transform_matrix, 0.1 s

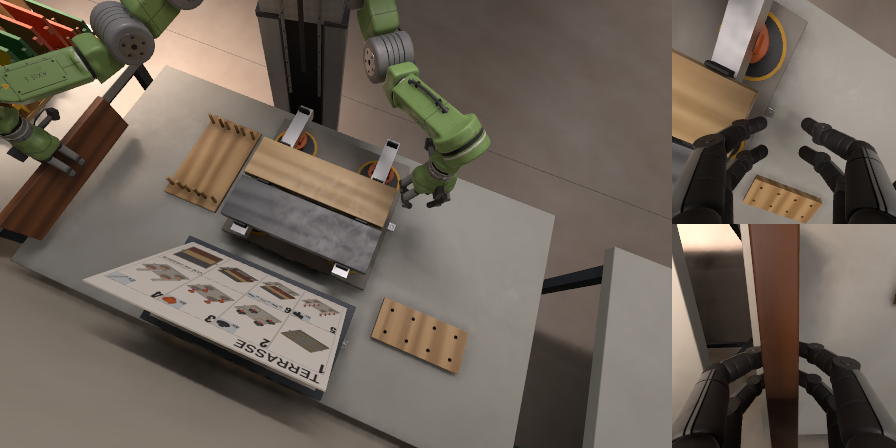R 471 -548 905, -1 0 -100, 27 96 0, 14, tips 18 -16 146, 18 14 146, -18 15 146, -18 -16 146. L 457 380 972, -1 1 -100, -17 98 1, 37, tips 18 26 147, 18 -27 147, -18 -26 146, -18 26 146. Base. Camera 814 169 1691, -34 1 -94, -12 99 6
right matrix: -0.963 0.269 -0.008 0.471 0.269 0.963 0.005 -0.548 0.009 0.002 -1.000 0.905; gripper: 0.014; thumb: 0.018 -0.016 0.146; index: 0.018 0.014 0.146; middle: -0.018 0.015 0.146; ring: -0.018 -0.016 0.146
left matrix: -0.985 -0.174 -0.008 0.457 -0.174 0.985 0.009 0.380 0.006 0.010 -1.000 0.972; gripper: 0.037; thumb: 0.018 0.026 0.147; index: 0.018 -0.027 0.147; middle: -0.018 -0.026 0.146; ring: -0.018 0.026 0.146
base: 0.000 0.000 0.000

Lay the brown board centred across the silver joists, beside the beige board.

right matrix: -0.963 0.269 -0.001 0.467 0.269 0.963 0.001 -0.547 0.001 0.000 -1.000 0.911; gripper: 0.000; thumb: 0.018 0.009 0.133; index: 0.018 -0.022 0.124; middle: -0.018 -0.020 0.125; ring: -0.018 0.021 0.124
left matrix: -0.985 -0.174 -0.003 0.453 -0.174 0.985 0.007 0.382 0.002 0.007 -1.000 0.973; middle: -0.018 -0.027 0.146; ring: -0.018 0.027 0.146
base: -0.030 0.014 -0.002
